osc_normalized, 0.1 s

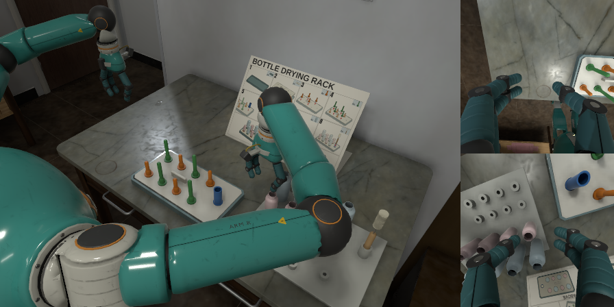R 536 -233 895, -1 1 -100, 26 97 1, 54, tips 0 -36 145, 12 35 147, -12 35 147. L 521 314 963, 0 1 -100, 0 -100 -1, 49, tips 0 33 145, 12 -33 146, -12 -33 147. Base. Camera -6 -512 1508, 61 44 -66, 60 -80 1

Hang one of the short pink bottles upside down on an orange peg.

[0.019, -0.046, -0.005, -0.004, -0.002, -0.063, 0.13, 0.000, 0.000, 0.000, 0.000, 0.000, 0.000, 0.000, 0.000, 0.000, 0.000, 0.000, 0.000, 0.000, 0.000, 0.000, 0.22, 0.000, 0.000, 0.000, 0.000, 0.000, 0.000, 0.000, 0.000, 0.000, 0.000, 0.000, 0.000]
